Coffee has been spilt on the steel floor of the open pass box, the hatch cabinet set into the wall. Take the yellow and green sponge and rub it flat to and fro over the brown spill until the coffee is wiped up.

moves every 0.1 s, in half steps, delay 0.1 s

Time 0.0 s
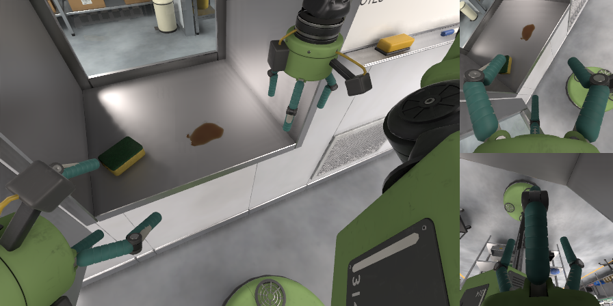C552 R532575337500600500536500593102e601516349 L466568283530557576595489470102e459587193

hold
R504484495501498503500
R512460488499496506500
R525430479498494514500
R539404472493492521500
R555396468487490527500
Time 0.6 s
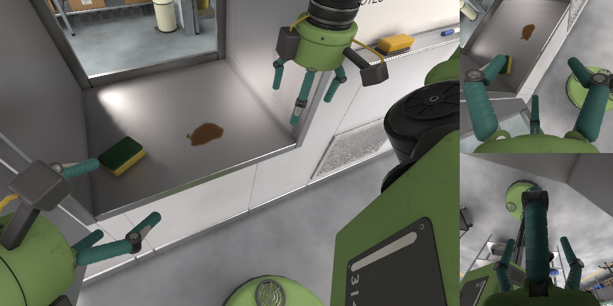C552 R536563334492600498532504595102e608516343 L466568283530557576595489470102e459587193

R568406468480488533500
R575434471471488533500
R577464476466488531500
R571494485460488524500
R561520491457488517500
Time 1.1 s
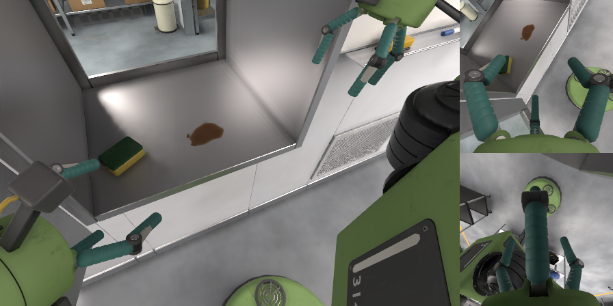C552 R550552329472594479522527594102e626532327 L466568283530557576595489470102e459587193

R549542494454490509500
R539562496453490500500
R534580494453490492500
R536594490454492485500
R542608486456494480500
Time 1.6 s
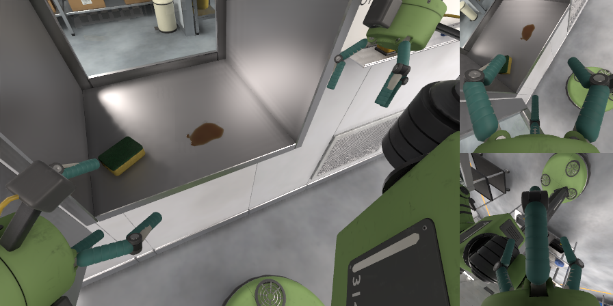C552 R559567327475579445516560579102e630542322 L466568283530557576595489470102e459587193

R548618487461494475500
R553624491466494473500e498486504
R555626495471492473500e488454521
R557628496480490473500e476434537
R560628490486488474500e477450540
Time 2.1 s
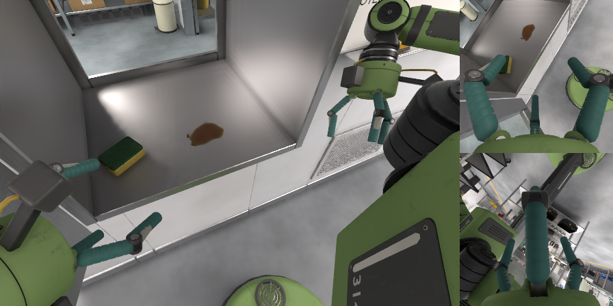C552 R569591326490568427523573565102e628538324 L466568283530557576595490470102e459587193

R566624482498484475500e480476533
R569616470508480477500e490498517
R560596466517474482500
R543570465524468487500
R522542471527466490500
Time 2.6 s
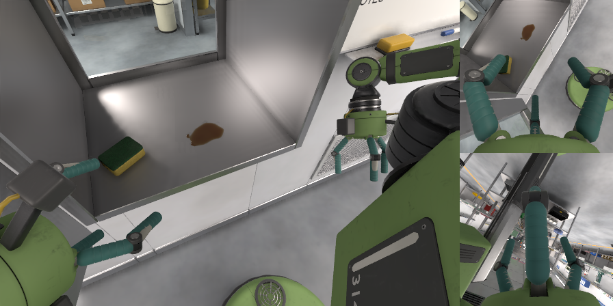C552 R582614320514572432522565573102e625536329 L466568283530557576595490470102e459587193

R507520479525470494500
R500508487519480498500
hold
hold
hold
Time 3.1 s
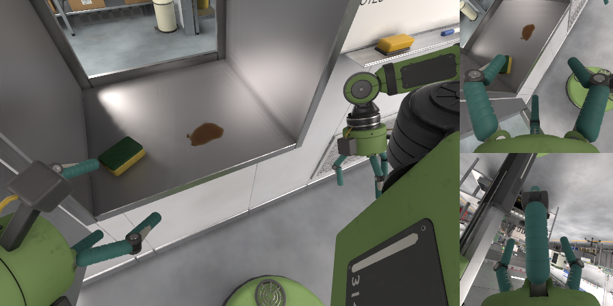C552 R582616317522578442515556581102e625534330 L466568283530557576595490470102e459587193

hold
hold
hold
Re488478512
Re479458521
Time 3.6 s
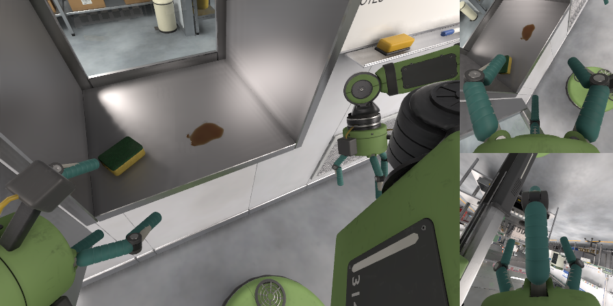C552 R582616317522578442515556581102e625533330 L466568283530557576595490470102e459587193

Re465442532
Re460440534
R500500500e455442534
Re452444533
Re451448530
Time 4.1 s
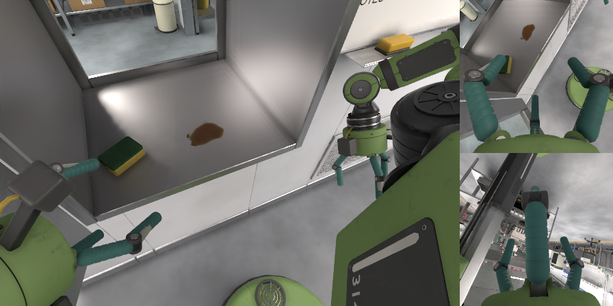C552 R582616317522578442515556581102e617521337 L466568283530557576595490470102e459587193

Re449452529
Re450456527
Re448458527
Re445462528
Re444464527
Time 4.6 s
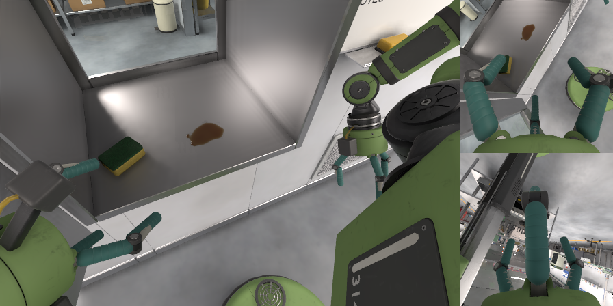C552 R582616317522578442515557581102e606512343 L466568283530557576595490471102e459587193

Re443466524
Re443470522
hold
hold
hold
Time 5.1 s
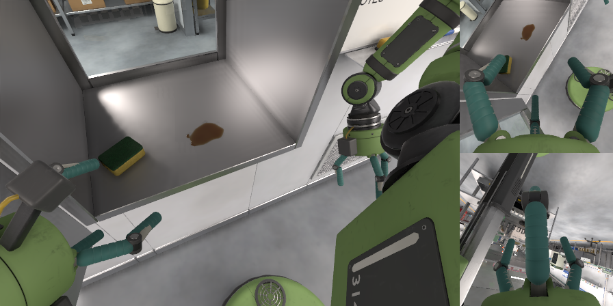C552 R582616317522578442515556581102e597507347 L466568283530557576595490470102e459587193

hold
R499524488498494499500
R498552477499486497500
R491588463499476497500
R481608456498470499500
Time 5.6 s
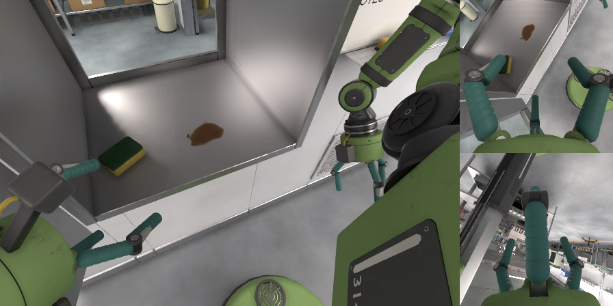C552 R582623314527578443510557582102e593514353 L466568282530557576595490470102e459587193

R473620450500468504500
R465624448501470512500
R458624448505472518500
R454624448507476523500
R448622450508480530500
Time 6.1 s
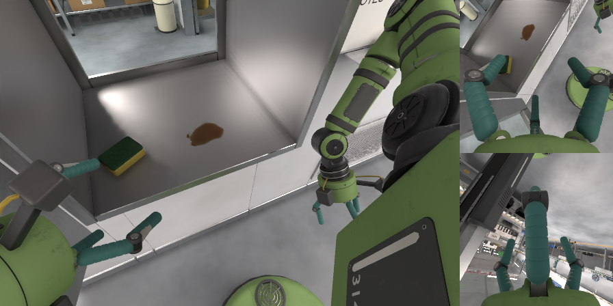C552 R575648304532580450488556582102e586547364 L466568283530557576595490470102e459587193

R442620453508486535500
R433616458510492540500
R422608464510496544500
R410596471509502546500
R397584481509506548500
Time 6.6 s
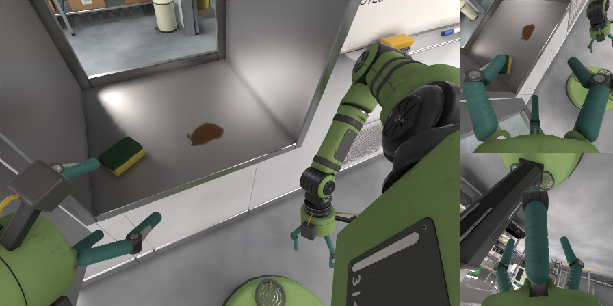C552 R559674295509590457468543584102e582571361 L466568283530557576595490470102e459587193

R385568491509510548500
R374554496507514547500
R366536499506518545500
R359524499504520544500
R356508497502522543500
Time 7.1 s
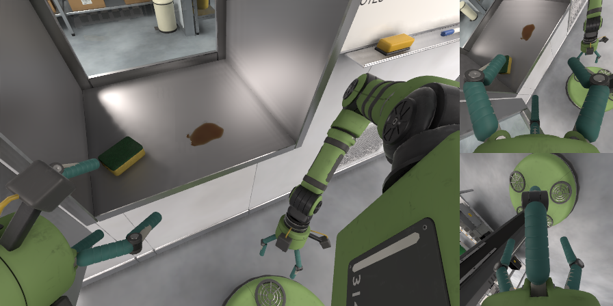C552 R535683294478590462466530589102e581584355 L466568283530557576595490470102e459587193

R356494493501522540500
R358478492502524538500
R360464492503526537500
R365452492504530535500
R369440492503532532500
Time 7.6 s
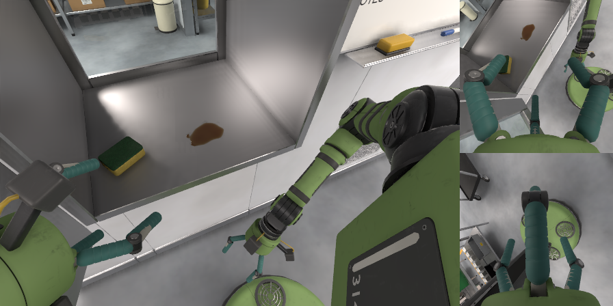C552 R506679292449580469475520595102e581595346 L466568283530557576595489470102e459587193

R375428493504534529500e498552446
R383418496506534525500
R389408497508536521500
R397402498507538519500
R406394498506538516500
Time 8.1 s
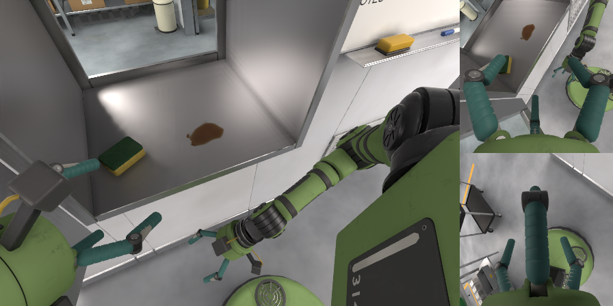C552 R479660291429570490499513599102e579606334 L466568283530557576595489470102e459587193

R412388499503538512500
R420382501500538509500
R428378504497538505500
R436376510495538502500e413536444
R440376516491536500500
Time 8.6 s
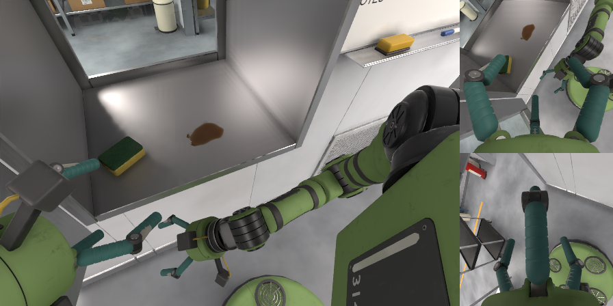C552 R465638292425566508522514596102e567615321 L466568283530557576595490470102e459587193

R443378528488534497500
R443382542482532496500
R443392557477528494500
R441402570473524492500
R437416583468520492500
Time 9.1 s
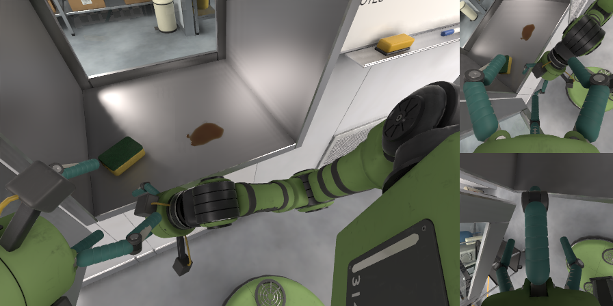C552 R453614301430570515543525586102e544616315 L466568283530557576595490470102e459587193

R433428592467518491500
R432444603462514491500
R435458611460512490500
R442474616459508490500
R447484619458506487500
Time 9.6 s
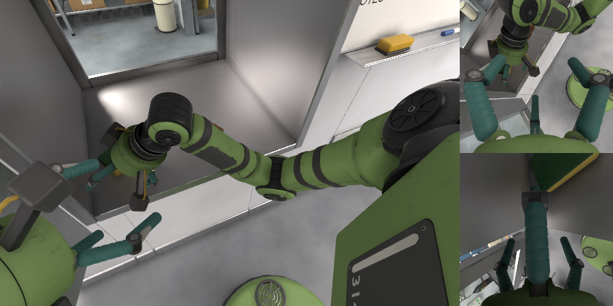C552 R439603322437577502554543572102e526607321 L466568283530557576595490471102e459587193

R457492617456504486500
R466496607456504486500
R477498587461502489500
R488498565469500490500
R493498539481500493500
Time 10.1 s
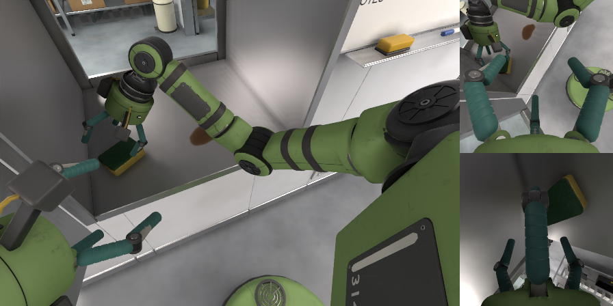C552 R432602343444580479560557556102e517596330 L466568283530557576595490471102e459587193

hold
hold
hold
hold
hold
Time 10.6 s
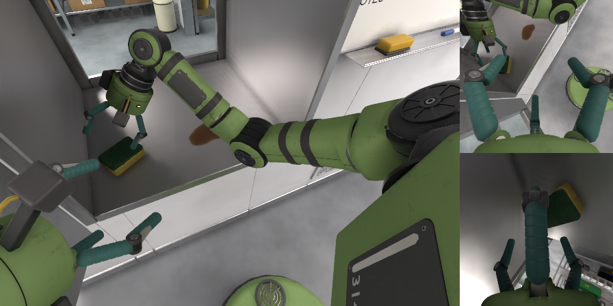C552 R432602345445580476561558554102e515593331 L466568283530557576595489470102e459587193

hold
R502502501
hold
hold
hold
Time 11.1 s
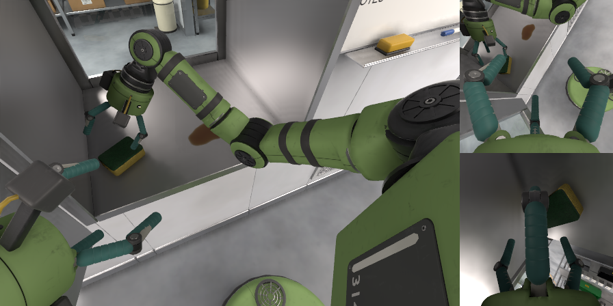C552 R432602345445580476561558554102e516594331 L466568283530557576595490470102e459587193

R493524490
R489546482
R484562473
R483562475
R486552478
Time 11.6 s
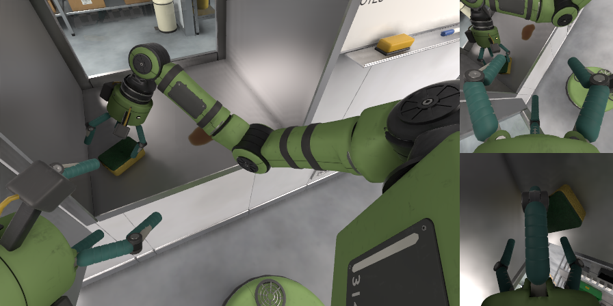C552 R430610342445580476561558554102e517597328 L466568283530557576595490470102e459587193

R491540482
R496524489
hold
hold
hold
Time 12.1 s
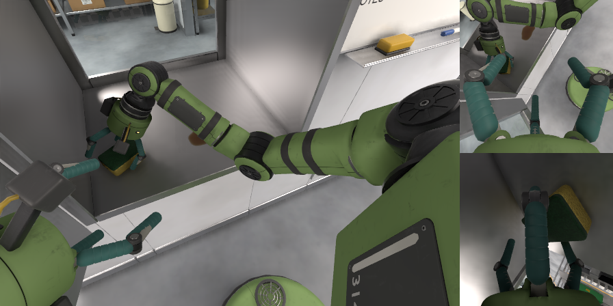C552 R429615339445580476561558554102e518599326 L466568283530557576595490470102e459587193

hold
hold
hold
hold
hold
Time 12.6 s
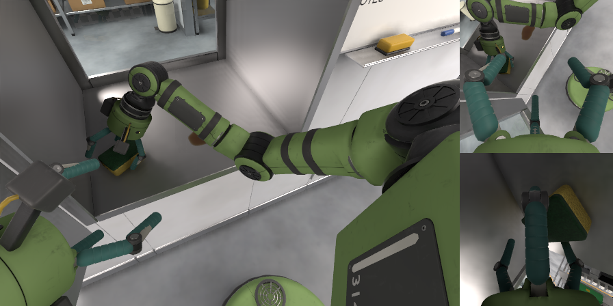C552 R429615339445580476561558554102e518599326 L466568283530557576595490470102e459587193

R500500500500500500460
R500500500500500500460
R500500500500500500460
R500500500500500500460
R500500500500500500481
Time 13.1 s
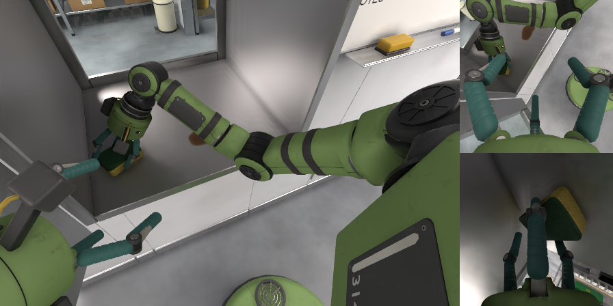C552 R429615339445580476561558554055e518599326 L466568283530557576595490470102e459587193

hold
hold
hold
R503490503500504500500
R511472510500512500500
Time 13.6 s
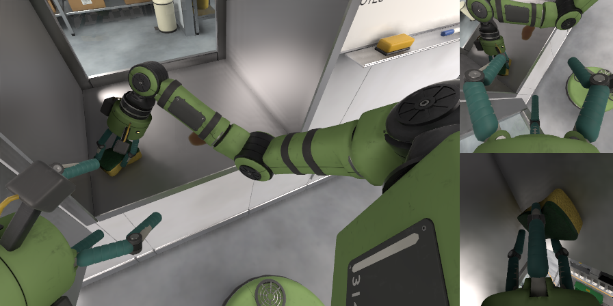C552 R429615339445580477562558553053e518599326 L466568283530557576595490470102e459587193

R523460522498524499500
R535458534498534499500
R545466545496542498500
R552474550496546498500
R553482553496548498500
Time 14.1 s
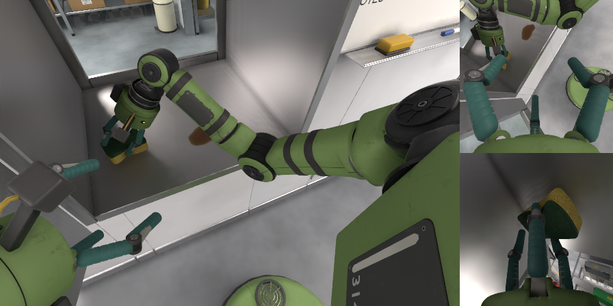C552 R436608346441580488572558537053e521601327 L466568283530557576595489470102e459587193

R554488554496548498500
R556494555496546498500
R558498556496546498500
R558504556496546498500
R556508555496548498500
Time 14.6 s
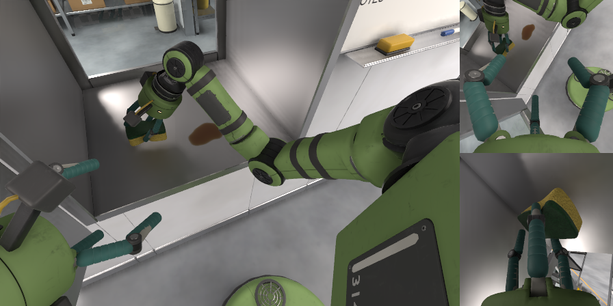C552 R448606357441581506581558509053e527605326 L466568283530557576595489470102e459587193

R556514555496548498500
R555520552496548498500
R553526551498548499500
R551534548499546497500
R540538538499538497500
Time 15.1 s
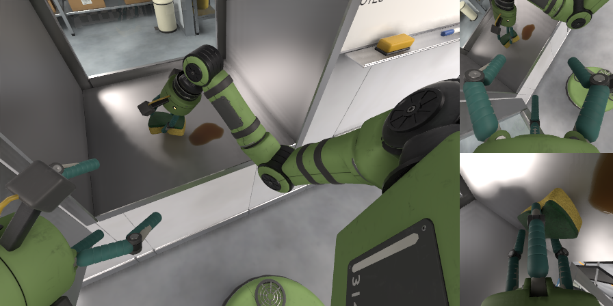C552 R459610368447581524579557480053e533609324 L466568283530557576595489470102e459587193

R528540526499526497500
R516534514498514499500
hold
hold
hold
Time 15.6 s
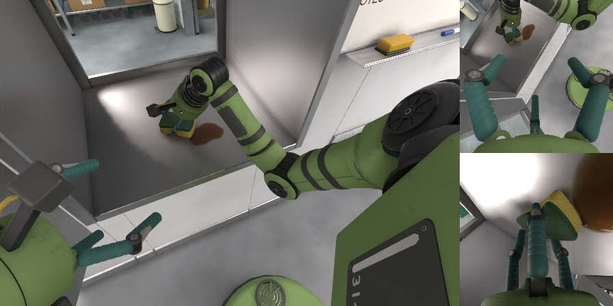C552 R463616372451582529577557470053e536611322 L466568282530557576595490470102e459587193

hold
R522504477e523512489
R547504451e541524473
R572504425e560534457
R582502413e567536445
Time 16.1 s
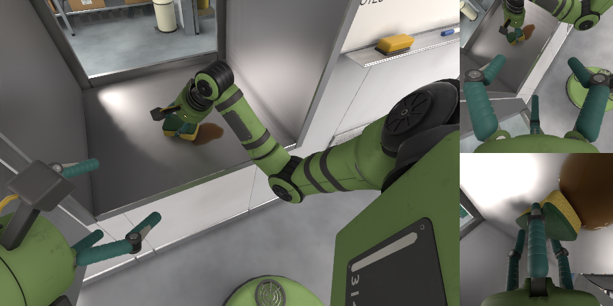C552 R470616364450582530577557471053e541614318 L466568283530557576595489470102e459587193

R584502413e568532443
R574504426e560524451
R539504478
R504504535
R471504586
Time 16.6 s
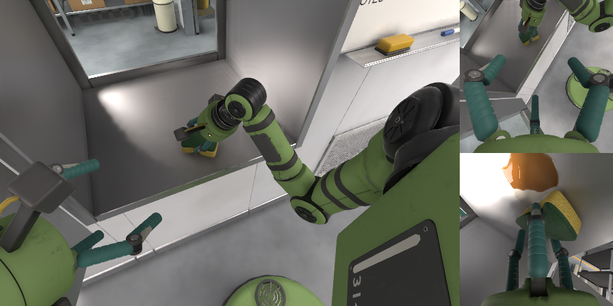C552 R480616356451582530577557470054e550618312 L466568282530557576595490470102e459587193

R457502612
R454502618
R465500603
R502502552
R543500498
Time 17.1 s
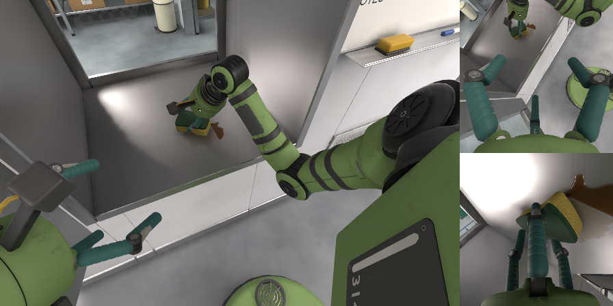C552 R473616377451582529577556470054e543612324 L466568283530557576595490471102e459587193

R581502454
R602502433
R605502430e585530445
R592502439e576522451
R548502483
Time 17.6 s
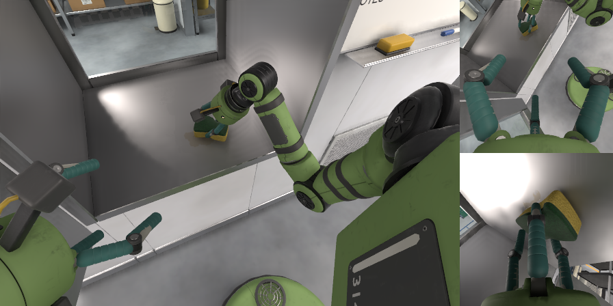C552 R493616365450582530577557471053e557618315 L466568282530557576595490470102e459587193

R498504528
R459504574
R440504596
R436502600
R443502590
